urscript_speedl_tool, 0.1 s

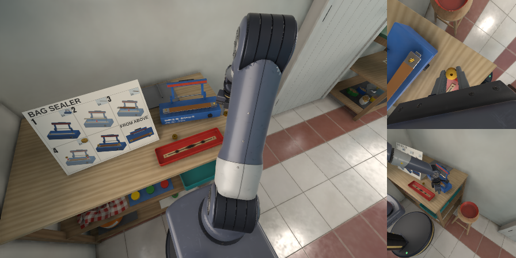R 160 630 545, 0 100 1, 94 0 -33, 25. Base. Head -22 54. Camera 724, 0 81 58, 100 0 0

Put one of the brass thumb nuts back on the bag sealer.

speedl(in_tool([0.109, -0.145, -0.096, -0.01, 0.01, -0.23]), a=5)
rq_move(254)
set_base([0.000, 0.000, 0.00])
set_head([0.00, 0.00])
